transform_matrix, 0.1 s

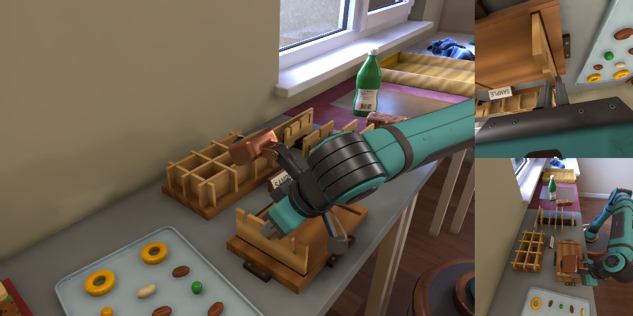R 330 770 1046, 57 11 -81, -19 98 0, 8. Camera -42 1106 1488, 70 -51 -50, -60 -80 -4
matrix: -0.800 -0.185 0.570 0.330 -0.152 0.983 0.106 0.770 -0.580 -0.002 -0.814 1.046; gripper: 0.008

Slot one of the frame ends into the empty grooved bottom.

matrix: -0.800 -0.185 0.570 0.330 -0.152 0.983 0.106 0.770 -0.580 -0.002 -0.815 1.039; gripper: 0.000
